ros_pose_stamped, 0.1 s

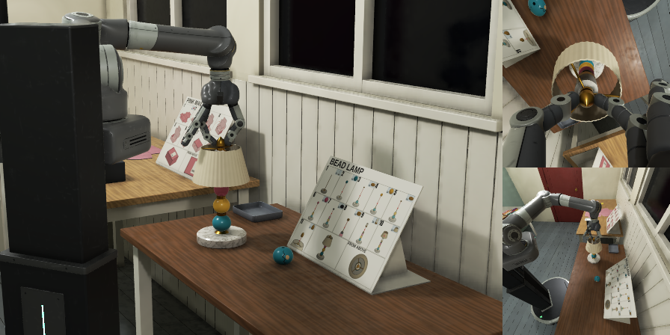R 637 -40 320, 0 0 -100, -38 92 0, 20, tips 0 -22 175, 30 103 174, 0 21 178, -30 105 172. Base. Camera -1378 -999 749, 90 38 -23, 39 -92 0
pose: {position: {x: 0.6371, y: -0.0403, z: 0.3204}, orientation: {x: -0.194, y: 0.981, z: -0.001, w: 0.001}}
gripper: {position: 0.0201}
thumb: {thumb_x: 0.0000, thumb_y: -0.0220, thumb_z: 0.1751}
index: {index_x: 0.0303, index_y: 0.1027, index_z: 0.1737}
middle: {middle_x: 0.0000, middle_y: 0.0213, middle_z: 0.1778}
ring: {ring_x: -0.0303, ring_y: 0.1046, ring_z: 0.1725}
base: {forward: 0.0000, left: 0.0000, turn_left: 0.000}

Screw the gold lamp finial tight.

pose: {position: {x: 0.6372, y: -0.0408, z: 0.3194}, orientation: {x: -0.194, y: 0.981, z: -0.001, w: 0.001}}
gripper: {position: 0.0230}
thumb: {thumb_x: 0.0000, thumb_y: -0.0251, thumb_z: 0.1752}
index: {index_x: 0.0303, index_y: 0.1042, index_z: 0.1731}
middle: {middle_x: 0.0000, middle_y: 0.0229, middle_z: 0.1778}
ring: {ring_x: -0.0303, ring_y: 0.1015, ring_z: 0.1742}
